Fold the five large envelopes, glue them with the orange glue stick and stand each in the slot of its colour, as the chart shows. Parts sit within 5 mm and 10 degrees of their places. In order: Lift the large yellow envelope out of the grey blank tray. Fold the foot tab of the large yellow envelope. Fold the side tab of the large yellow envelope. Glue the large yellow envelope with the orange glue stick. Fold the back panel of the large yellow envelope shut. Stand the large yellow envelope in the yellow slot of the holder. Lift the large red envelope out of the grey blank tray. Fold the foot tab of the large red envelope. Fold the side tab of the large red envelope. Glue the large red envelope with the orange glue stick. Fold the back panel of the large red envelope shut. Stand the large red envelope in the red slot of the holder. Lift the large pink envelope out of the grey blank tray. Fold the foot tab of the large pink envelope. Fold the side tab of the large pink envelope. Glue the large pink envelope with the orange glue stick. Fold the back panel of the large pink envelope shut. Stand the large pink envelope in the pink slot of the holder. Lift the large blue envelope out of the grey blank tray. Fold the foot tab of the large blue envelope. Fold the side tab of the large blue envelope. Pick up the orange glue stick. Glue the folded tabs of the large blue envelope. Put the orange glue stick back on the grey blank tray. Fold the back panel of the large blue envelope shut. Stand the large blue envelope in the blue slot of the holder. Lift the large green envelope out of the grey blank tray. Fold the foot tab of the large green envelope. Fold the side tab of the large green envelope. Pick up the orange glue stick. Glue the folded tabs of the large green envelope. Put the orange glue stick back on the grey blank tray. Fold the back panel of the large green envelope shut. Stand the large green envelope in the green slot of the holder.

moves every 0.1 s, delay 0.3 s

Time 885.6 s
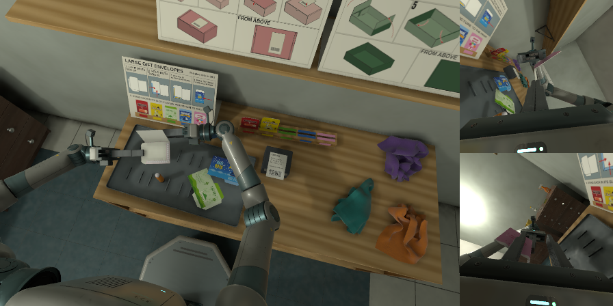C569 R431723353401511500510594532054e531722275 L422729338599489500490406468000e305704276

R530510484
R518505492500499500460
R507501497500499500460
R502499499500499500466
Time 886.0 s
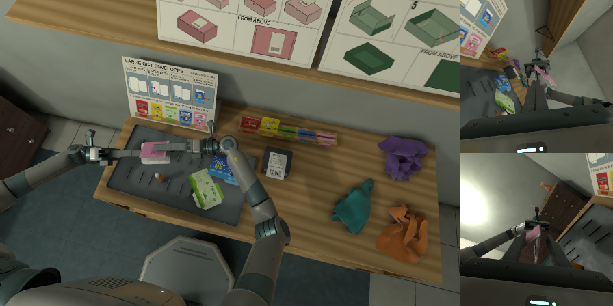C569 R436725340401511500511594532055e540727263 L421729337599489500490406468000e305704276

R501499499
hold
hold
hold
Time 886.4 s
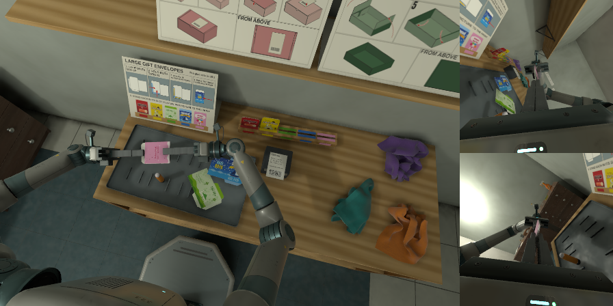C569 R440727338401511499510594532002e542728261 L421729338599489500490406468000e305704276

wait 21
R501499499500500500528
hold
hold
hold
